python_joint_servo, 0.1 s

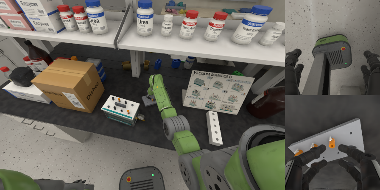R joints -4 10 49 36 147 97 74, 646 -175 962, 26 -5 -97, 18 98 0, 25, tips 19 -21 147, 18 20 147, -18 20 147, -18 -20 147. L joints 84 7 -11 69 147 100 -129, 98 436 694, -7 -28 -96, 97 -26 0, 126, tips 18 74 147, 18 -74 147, -18 -74 147, -18 74 147. Torso joints 842. Base. Head -8 51. Camera 108 -9 1683, 62 -9 -78, -14 -99 0
right.servo_j([-0.066, 0.182, 0.863, 0.630, 2.559, 1.701, 1.299])
right.gripper.move(0.025)
right.move_thumb(0.019, -0.021, 0.147)
right.move_index(0.018, 0.020, 0.147)
right.move_middle(-0.018, 0.020, 0.147)
right.move_ring(-0.018, -0.020, 0.147)
left.servo_j([1.459, 0.125, -0.185, 1.211, 2.567, 1.739, -2.244])
left.gripper.move(0.126)
left.move_thumb(0.018, 0.074, 0.147)
left.move_index(0.018, -0.074, 0.147)
left.move_middle(-0.018, -0.074, 0.147)
left.move_ring(-0.018, 0.074, 0.147)
torso.move(0.842)
base.move(0.000, 0.000, 0.000)
head.move(-0.141, 0.898)

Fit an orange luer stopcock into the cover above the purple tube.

right.servo_j([-0.067, 0.187, 0.832, 0.630, 2.575, 1.662, 1.317])
right.gripper.move(0.018)
right.move_thumb(0.019, -0.017, 0.147)
right.move_index(0.018, 0.016, 0.147)
right.move_middle(-0.018, 0.016, 0.147)
right.move_ring(-0.018, -0.016, 0.147)
left.servo_j([1.460, 0.126, -0.185, 1.211, 2.567, 1.739, -2.245])
